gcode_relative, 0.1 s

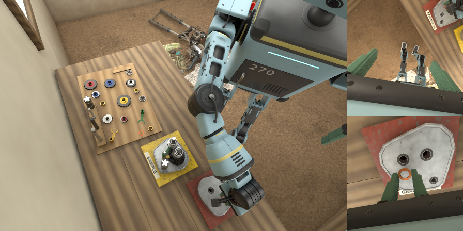R 573 -10 830, 0 1 -100, -67 -75 0, 26. L 394 177 1181, 0 0 -100, 0 -100 0, 110. Base. Camera 724 -252 1624, -47 -9 -88, -34 93 9

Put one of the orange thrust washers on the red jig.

T1 G91 G1 X5.6 Y-5.3 Z-2.6 A0.0 B0.0 C0.0 S0.4
